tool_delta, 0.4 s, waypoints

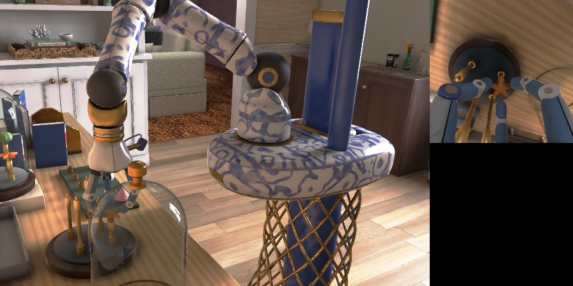R -202 426 804, 0 100 -1, 41 0 -91, 37, tips 0 -24 146, 21 12 147, -27 16 146. Base. Camera 547, 1 33 94, 100 -4 0

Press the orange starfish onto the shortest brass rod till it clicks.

R495502494500500500477t500510500i492495500m514492500 B500500500
